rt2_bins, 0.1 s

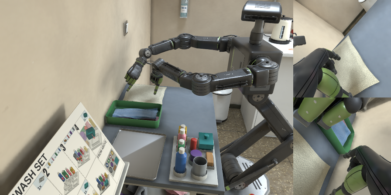R 694 -152 93, 44 -11 -89, 24 97 0, 69, tips 15 -11 123, 15 103 125, 6 43 74, -10 40 66, -21 39 60. L 533 -107 94, 18 -6 -98, 23 97 -2, 71, tips 15 11 123, 15 -105 124, 6 -44 75, -10 -41 66, -22 -39 60. Base. Camera 685 1357 818, -5 -88 -47, -100 6 1

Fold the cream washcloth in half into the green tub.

0 126 121 126 128 128 128 71 128 128 128 128 128 128 128 128 128 128 128 128 128 128 128 126 122 126 128 128 128 67 128 128 128 128 128 128 128 128 128 128 128 128 128 128 128 128 128 128
